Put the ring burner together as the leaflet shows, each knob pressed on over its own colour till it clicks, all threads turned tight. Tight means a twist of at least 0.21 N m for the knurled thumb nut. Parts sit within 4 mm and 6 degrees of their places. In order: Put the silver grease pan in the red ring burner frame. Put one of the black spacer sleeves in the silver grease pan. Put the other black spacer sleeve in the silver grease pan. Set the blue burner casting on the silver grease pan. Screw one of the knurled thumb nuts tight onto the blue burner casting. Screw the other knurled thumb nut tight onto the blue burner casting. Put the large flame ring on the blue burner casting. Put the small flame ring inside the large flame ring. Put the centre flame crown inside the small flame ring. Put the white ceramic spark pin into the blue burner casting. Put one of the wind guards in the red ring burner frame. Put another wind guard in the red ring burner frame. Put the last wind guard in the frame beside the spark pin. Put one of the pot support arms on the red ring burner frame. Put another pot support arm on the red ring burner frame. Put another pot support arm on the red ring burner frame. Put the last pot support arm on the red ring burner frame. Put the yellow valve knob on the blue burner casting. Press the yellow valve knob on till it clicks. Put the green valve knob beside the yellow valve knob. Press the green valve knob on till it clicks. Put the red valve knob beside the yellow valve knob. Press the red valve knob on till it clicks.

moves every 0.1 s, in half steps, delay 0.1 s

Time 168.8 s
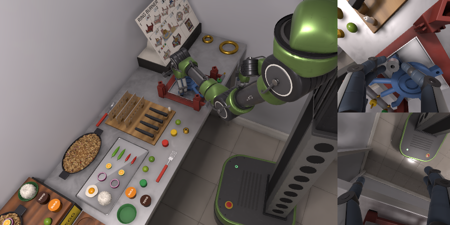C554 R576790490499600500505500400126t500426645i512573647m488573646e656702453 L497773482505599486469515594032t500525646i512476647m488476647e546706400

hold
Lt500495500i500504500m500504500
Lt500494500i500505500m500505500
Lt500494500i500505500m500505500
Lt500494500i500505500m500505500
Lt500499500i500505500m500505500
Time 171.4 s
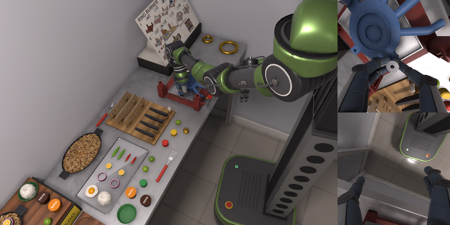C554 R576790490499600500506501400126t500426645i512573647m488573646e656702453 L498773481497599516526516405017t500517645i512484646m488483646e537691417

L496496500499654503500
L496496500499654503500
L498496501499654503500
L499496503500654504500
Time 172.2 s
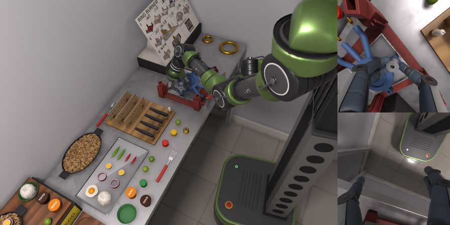C554 R576790490499600500506500400126t500426645i512573647m488573646e656702453 L497773481517599501402517493017t500517645i512484646m488483646e546702407

L503498503502648504500
L504496500502630504500
L504496500503604503500
L502496499503566501500
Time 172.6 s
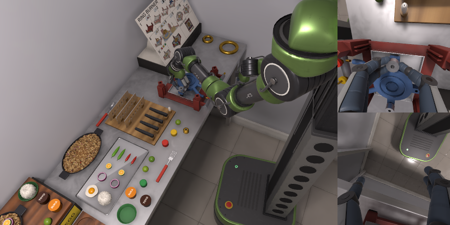C554 R576790490499600500505500400126t500426645i512573647m488573646e656702453 L497773482513599490418516555017t500518645i512484646m488483646e547705403

L502496499503536501500
hold
hold
L501496497
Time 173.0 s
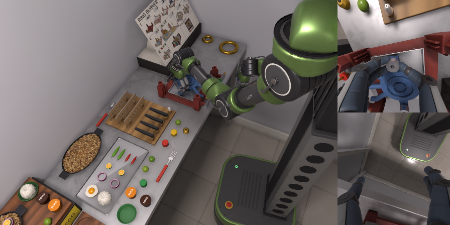C554 R576790490499600500505500400126t500426645i512573647m488573646e656702453 L497773482510599489432515572017t500517645i512484646m488483646e547706401

hold
Lt500483493i500513495m500513495
Lt500494498i500504498m500505498
L501496497500496500500t500501500i500499500m500499500
L500494496500472500500t500502500i500498500m500498500
L500492496499440498500t500503500i500497500m500497500
L500492496499404498500t500503500i500496500m500496500
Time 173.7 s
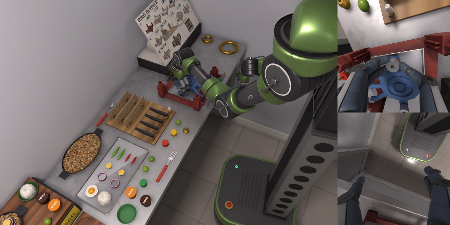C554 R576790490499600500505500400126t500426645i512573647m488573646e656702453 L497773482511599490427515567022t500520645i512482646m488481647e547705402

L500494494500374500500t500505500i500495500m500496500
L500496494501356502500
L498498494501348502500i500497500
L498498496499346503500
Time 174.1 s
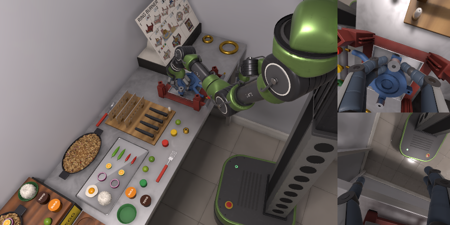C554 R576790490499600500505501400126t500426645i512573647m488573646e656702453 L497772481516599497403516518030t500524645i512478646m488477647e547704405

L500498494499344503500
L500496494499344503500
L501496493499344503500
L502496495498344501500
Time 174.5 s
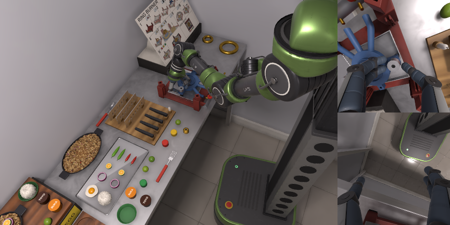C554 R576790490499600500505500400126t500426645i512573647m488573646e656702453 L497772481512599511429516431032t500525645i512476646m488476647e543697413

L504498494497344499500
L504498494497344499500
L504498494497344499500
L504496494497344499500
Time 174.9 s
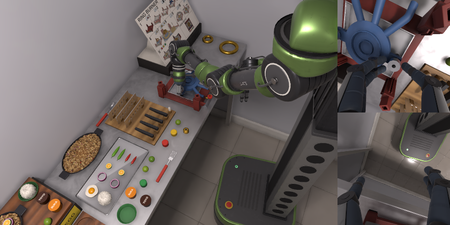C554 R576790490499600500505500400126t500426645i512573647m488573646e656702453 L497772481501599516495516401032t500525645i512476646m488476647e539692417

L505496496497344499500
L503496497499344498500
L504498498499344498500
L504498498499344498500
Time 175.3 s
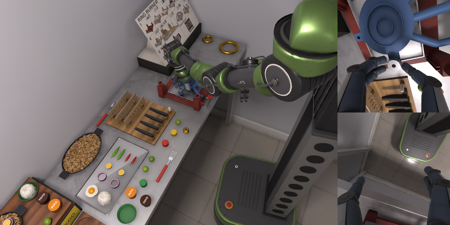C554 R576790490499600500505500400126t500426645i512573647m488573646e656702453 L497772481487599510578516440032t500525645i512476646m488476647e536692415

L504498500499344498500
L504498500501344497500
L504498500501344497500
L504500498502342499500
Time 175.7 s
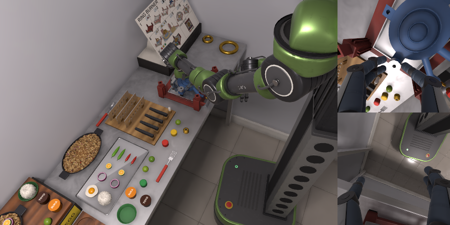C554 R576790490499600500506500400126t500426645i512573647m488573646e656702453 L497772482484599497597516519032t500525645i512476646m488476647e538697409

L502502499502346499500
L503502501502368499500
L503502501504396498500
L503502501502432499500
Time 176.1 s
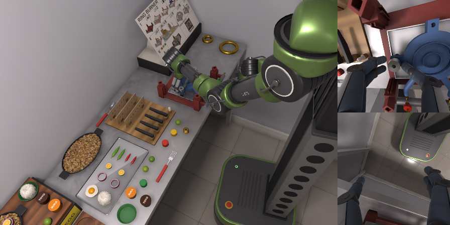C554 R576790490499600500506500400126t500426645i512573647m488573646e656702453 L497772482490599487560516578032t500525645i512476646m488476647e541702405

L502502499502464499500
hold
hold
hold
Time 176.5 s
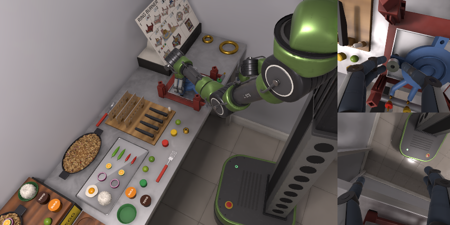C554 R576790490499600500505500400126t500426645i512573647m488573646e656702453 L498773482495599486535515592032t500525645i512476646m488476647e542703403

hold
Lt500497500i500504500m500504500
Lt500496500m500505500
Lt500496500i500504500
Lt500496500i500504500m500505500
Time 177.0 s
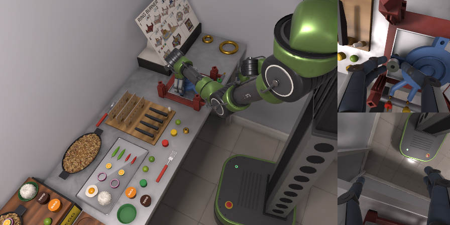C554 R576790490499600500505500400126t500426645i512573647m488573646e656702453 L498773482495599486535515593028t500523645i512479646m488479647e542703403

Lt500496500i500504500m500505500
L501498497500506500500t500496500i500504500m500505500
L503498497500528500500t500497499i500502499m500503499
L503498497500558500500t500488496i500509497m500509497
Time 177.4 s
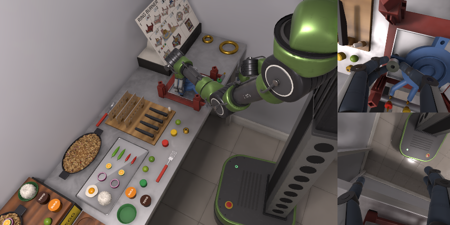C554 R576790490499600500505500400126t500426645i512573647m488573646e656702453 L498773482495599486536515592021t500520646i512482647m488483647e542703403

L505498496500594500500t500480491i500515494m500515494
L502498495501622502500t500478490i500518493m500516493
L502498495500640500500t500478490i500518493m500516493
L502496495500650500500
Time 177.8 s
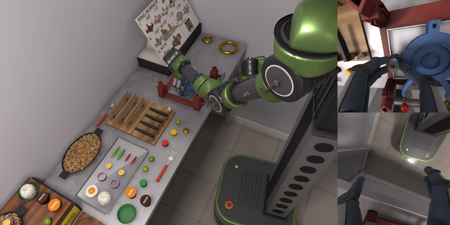C554 R576790490499600500505500400126t500426645i512573647m488573646e656702453 L498773482489599489570516570017t500518644i512483646m488485646e540701405

L501496493499652498500
L500496494499654498500
L500496494499654498500
L500496494499654498500
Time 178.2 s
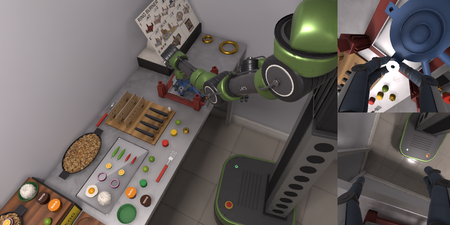C554 R577790490499600500505501400126t500426645i512573647m488573646e656702453 L498773481484599503598516486016t500518644i512484646m488485646e536694413

L498496494497654499500
L498496494498650501500
L498496494498632501500
L498496496498604501500
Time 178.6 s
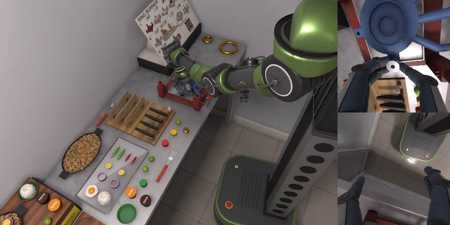C554 R576790490499600500506501400126t500426645i512573647m488573646e656702453 L498773481490599513563516424016t500518644i512484646m488485646e536691417

L498496496498568501500
hold
hold
hold
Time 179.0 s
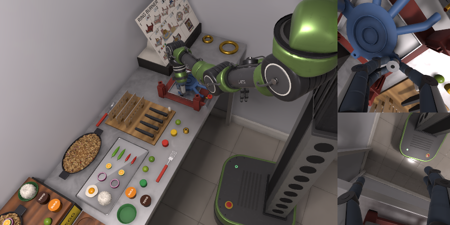C554 R576790490499600500505500400126t500426645i512573647m488573646e656702453 L497773481497599515522515404016t500518644i512484646m488485646e537691418

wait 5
L501494497
hold
hold
hold
L501494497501526502500t500470483i500526488m500524489
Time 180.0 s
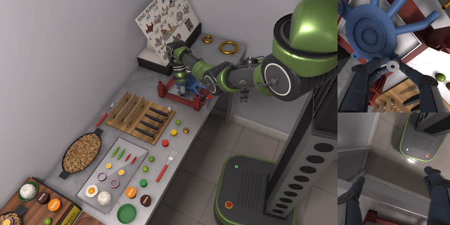C554 R576790490499600500505500400126t500426645i512573647m488573646e656702453 L497773481497599515521515404016t500518644i512484646m488485646e537691418

L499494498501554502500t500464478i500530484m500529485
L499494498501588502500t500464477i500531483
L499494498500610500500
L499494498500608500500
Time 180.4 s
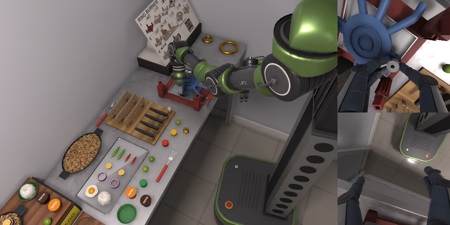C554 R576790490499600500506500400126t500426645i512573647m488573646e656702453 L497773481501599516491516402015t500517644i512484646m488486646e539692417

L499494498498594501500t500465478m500529484
L501494497499572503500
L501494497501556502500
L501494497501536502500
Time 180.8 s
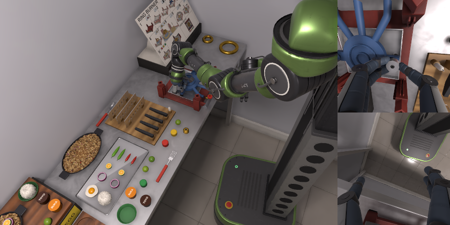C554 R576790490499600500505500400126t500426645i512573647m488573646e656702453 L497773481509599512443515419015t500517643i512484646m488486646e542696414

hold
L503494497
hold
hold
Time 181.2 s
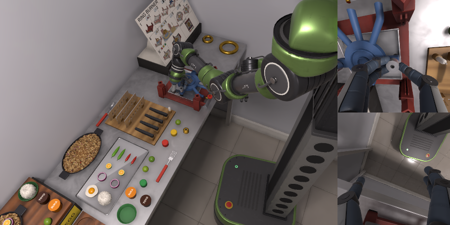C554 R576790490499600500505500400126t500426645i512573647m488573646e656702453 L497773481510599512436515424015t500517643i512484646m488486646e543697413

hold
L503494497500524500500
L503494497500550500500
L503494497500582500500
L502494495500604500500
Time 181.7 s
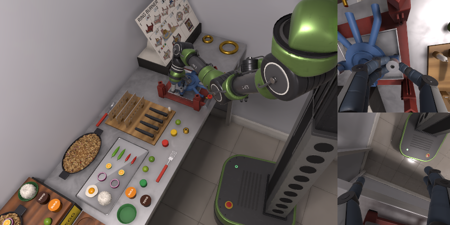C554 R576790490499600500505500400126t500426645i512573647m488573646e656702453 L497773481511599511429515431015t500517643i512484646m488486646e543698412

L502494495500618500500
L500494496500626500500
L500494496500630500500
L500494496501628502500
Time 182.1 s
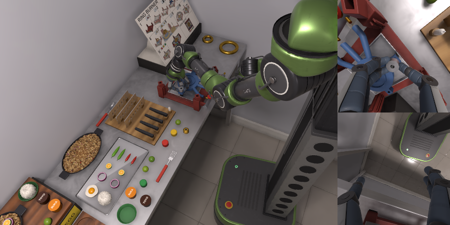C554 R576790491499600500505500400126t500426645i512573647m488573646e656702453 L497773482516599501402516490014t500516643i512484646m488486646e546703406

L500494494501612502500
L500494494503592501500
L499494492503572501500t500466479i500533482
L499494492502556499500
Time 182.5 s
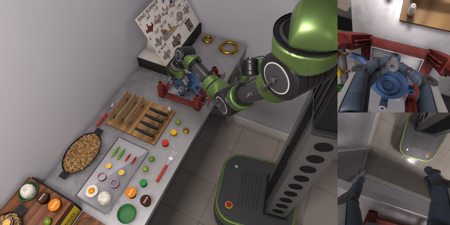C554 R577790491499600500505500400126t500426645i512573647m488573646e656702453 L497773482514599493412515545015t500517643i512483646m488487646e547705403

L497496488500538500500t500465478i500532484
hold
hold
hold
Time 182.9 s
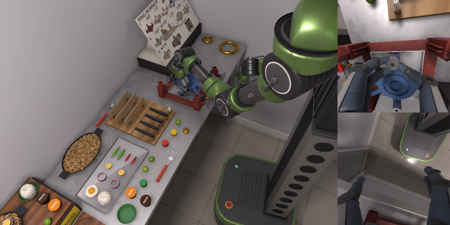C554 R577790491499600500505500400126t500426645i512573647m488573646e656702453 L498773483512599491422515561012t500515643i512482647m488491645e547705402

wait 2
Lt500482492i500518494m500513494
L494494485t500501500i500501500m500501500
Lt500501500i500499500m500499500
L494496485500496500500t500502500i500498500m500498500
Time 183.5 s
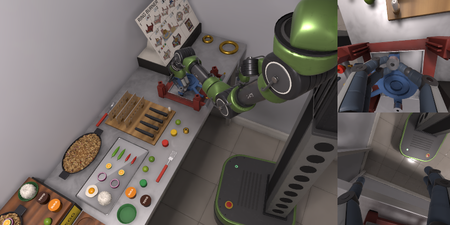C554 R577790491499600500505500400126t500426645i512573647m488573646e656702453 L498773483512599491423515562015t500517643i512480648m488489646e547705402

L492494486498476501500t500502500i500497500m500496499
L491492484498448501500t500505500i500496499m500490499
L493492483498414501500t500508501m500487499
L495494487500388500500t500509502i500498499m500488500
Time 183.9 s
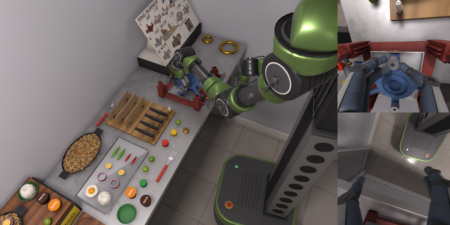C554 R576790491499600500506500400126t500426645i512573647m488573646e656702453 L497772482512599492417515554022t500520643i512478647m488484646e547705402

L500498496500372500500t500504502m500492500
L502502499501370502500t500499501m500498501
L500502500499384503500m500502501
L501502497499408503500t500498500
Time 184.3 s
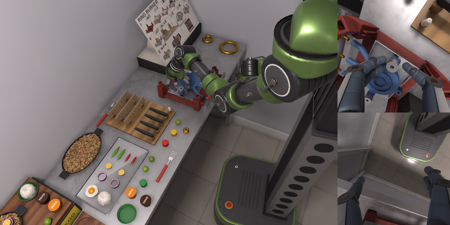C554 R576790490499600501506501400126t500426645i512573647m488573646e656702453 L496772481516599501401516494036t500527645i512476647m488473646e546703406

L501500497499440503500
hold
hold
hold
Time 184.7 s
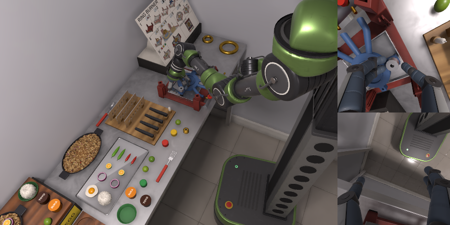C554 R576790490499600500505500400126t500426645i512573647m488573646e656702453 L497773481513599506412514454032t500525645i512476646m488476647e545700410

hold
hold
hold
hold
L501500497
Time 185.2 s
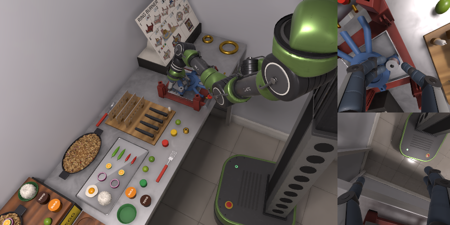C554 R576790490499600500505500400126t500426645i512573647m488573646e656702453 L497773481513599506413514454032t500525645i512476646m488476647e545700410

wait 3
Lt500497500i500504500m500504500
Lt500496500i500505500m500505500
Lt500496500m500505500
Lt500496500i500505500m500505500
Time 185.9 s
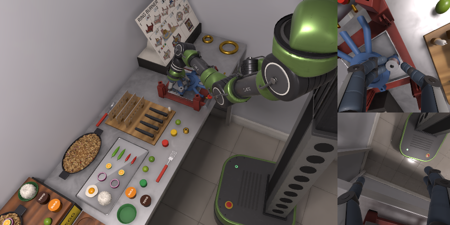C554 R576790490499600500505500400126t500426645i512573647m488573646e656702453 L497773481513599506413514454026t500522645i512479647m488479647e545700410

Lt500496500i500505500m500505500
L501498497502504499500t500496500i500501500m500501500
L501498497502520499500t500496501i500499500
L501500497500540500500t500493498i500507498m500507498
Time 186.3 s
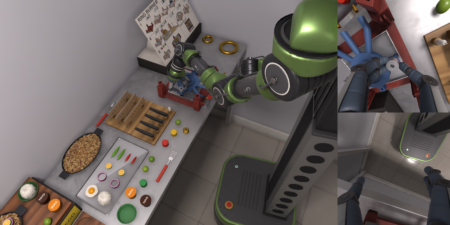C554 R576790490499600500505500400126t500426645i512573647m488573646e656702453 L497773481513599507412514455021t500519645i512481647m488481647e545700410

L503500497500552500500t500478489i500520492m500520492
L503500497500556500500t500466478i500531485m500531485
L503498497501550502500t500464475i500532483m500533482
L503498497501542502500i500531484
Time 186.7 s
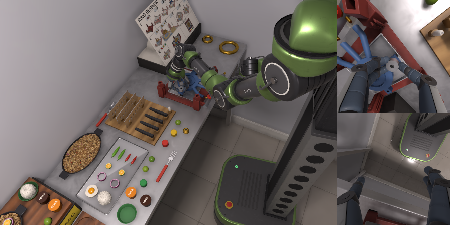C554 R576790490499600500506500400126t500426645i512573647m488573646e656702453 L497773481514599503404515475017t500517644i512483646m488482647e546701408

L503496497501530502500t500465477
Lm500533483
Lt500466478i500527486m500534482
Li500524488m500535482
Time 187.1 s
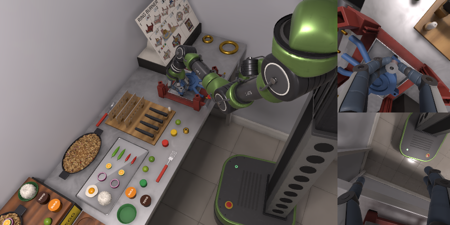C554 R576790490499600500506501400126t500426645i512573647m488573646e656702453 L497773480514599501401514492014t500515643i512487645m488482647e547703406

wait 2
Lt500481491i500513495m500519493
L503494501502504499500t500501500i500501500m500501500
Lt500501500i500499500m500499500
L501496502502498499500t500502500i500498500m500497500
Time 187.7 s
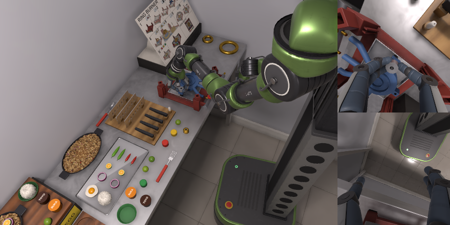C554 R576790490499600500506501400126t500426645i512573647m488573646e656702453 L497773480514599501401514494017t500518644i512486646m488481647e547703406

L501496502500474500500t500502499i500497499m500496499
L503496501500448500500i500496499
L503496501502430499500t500502500m500497500
L503498501502428499500i500497500
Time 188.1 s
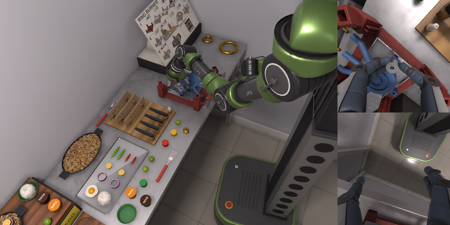C554 R576790490499600500505501400126t500426645i512573647m488573646e656702453 L497773481514599503403515479023t500520643i512483645m488477646e546702408

L501500497500448500500m500499500
L501500497500470500500i500500501
Li500497501
hold
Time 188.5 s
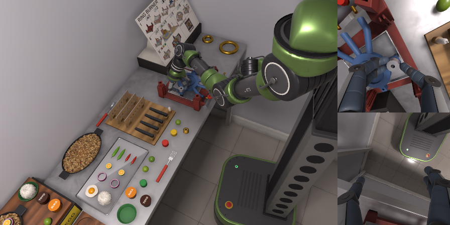C554 R576790490499600500505500400126t500426645i512573647m488573646e656702453 L497773481513599507412515455026t500521644i512481645m488476647e545700410

hold
Lt500502501i500498500
Lt500500502i500503501m500504500
Lt500498502m500505500
Lt500497501
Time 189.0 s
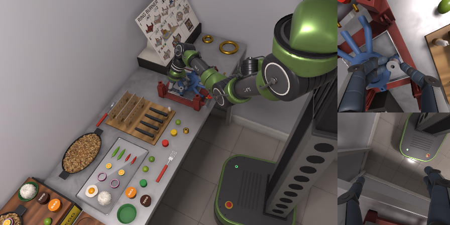C554 R576790490499600500505500400126t500426645i512573647m488573646e656702453 L497773481513599508413515453027t500522645i512479646m488477647e545700410

L501498497500502500500t500495500i500505500m500505500
Lt500495500i500506500m500505500
Lt500499500m500505500
L501498497500504500500t500492497i500506497m500505498
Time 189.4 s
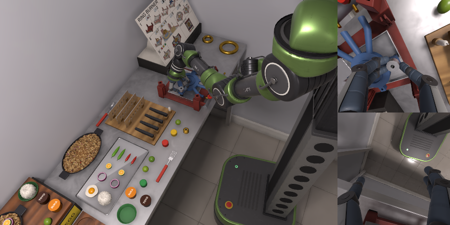C554 R576790490499600500506500400126t500426645i512573647m488573646e656702453 L497773481513599507413515454020t500519646i512483647m488482647e545700410

L501498497500520500500t500476489i500518492m500517493
L501498497500538500500t500464478i500528485m500527486
L501498497500552500500t500461474i500531483m500530484
L503496497500556500500t500462475i500532483m500530484
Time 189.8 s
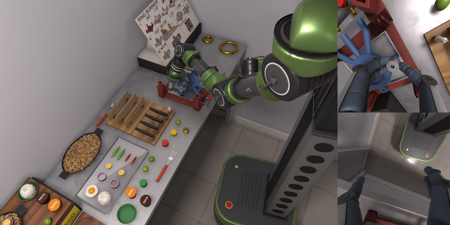C554 R576790490499600500506500400126t500426645i512573647m488573646e656702453 L497773481514599506408515464016t500517644i512484646m488484646e545701409

L503496497501552502500t500463476
L505496496501544502500i500533482
L503496497503532501500m500531484
L503496501502520499500
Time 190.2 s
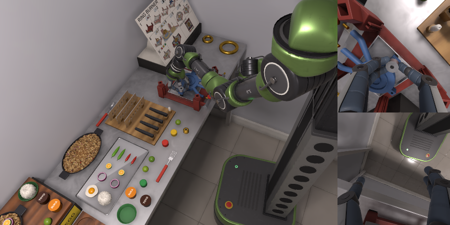C554 R576790490499600500506500400126t500426645i512573647m488573646e656702453 L497773480515599501402515488014t500516644i512487646m488482646e547703406

Lt500464477i500525487m500534483
L503494503
hold
hold
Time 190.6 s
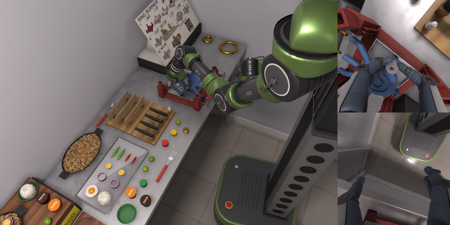C554 R576790490499600500506501400126t500426645i512573647m488573646e656702453 L497773480515599501401515493013t500516644i512489645m488482647e547703406

Lt500472485i500519491m500527488
Lt500490496i500507497m500510497
Lt500501500i500499500m500499500
L503494503503498501500t500502500i500498500m500498500
L503494503500476500500t500502500i500497500m500497500
L501494502500450500500t500503500i500496500m500496500
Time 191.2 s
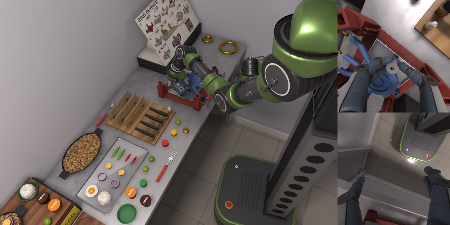C554 R576790490499600501505501400126t500426645i512573647m488573646e656702453 L497773480515599501402515491019t500520644i512487645m488479647e547703406

L501494502500434500500t500505500i500490500m500496499
L500496500501430502500t500506501i500488501m500497500
L501500497498448501500t500503501i500490501m500499500
Li500496501
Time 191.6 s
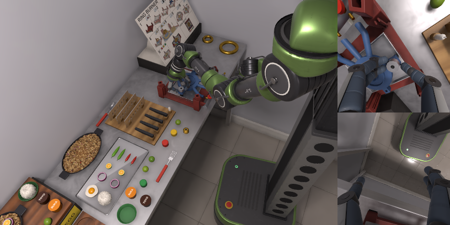C554 R576790490499600500505500400126t500426645i512573647m488573646e656702453 L497773481513599506410515458032t500525645i512476646m488476647e545700409

Li500500501
L500498496500496500500i500502500
L501498497
hold
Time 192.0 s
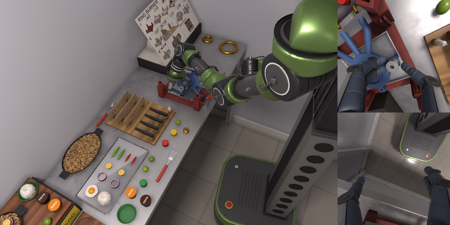C554 R576790490499600500506501400126t500426645i512573647m488573646e656702453 L497773481513599506413515453032t500525645i512475647m488476647e545700410

Lt500496500i500505500m500505500
Lt500495500i500505500
Li500505500m500505500
Lt500495500i500505500m500506500
Lt500495500i500505500m500503500
